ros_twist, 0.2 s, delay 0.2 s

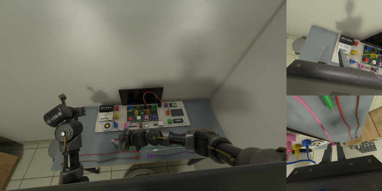R 367 149 77, 20 76 -61, -96 28 4, 16. L 509 332 225, 58 5 -81, 8 -100 0, 29. Base. Head -5 52. Camera 125 -6 826, 61 -5 -79, -9 -100 0

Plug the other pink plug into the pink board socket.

right_twist: {linear: {x: 0.089, y: -0.164, z: 0.120}, angular: {x: 0.30, y: 1.15, z: -0.87}}
right_gripper: {position: 0.000}
left_twist: {linear: {x: 0.000, y: 0.000, z: 0.000}, angular: {x: 0.00, y: 0.00, z: 0.00}}
left_gripper: {position: 0.029}
cmd_vel: {linear: {x: 0.000, y: 0.000}, angular: {z: 0.00}}
head: {pan: 0.00, tilt: 0.00}
